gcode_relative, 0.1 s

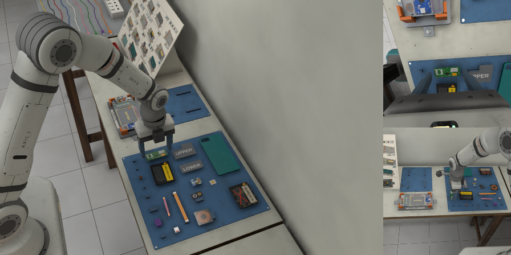R 487 205 34, -1 0 -100, 100 5 -1, 76. Camera 291 -598 965, 26 66 -71, 94 -35 2

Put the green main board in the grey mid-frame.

G91 G1 X-0.7 Y-0.1 Z-4.2
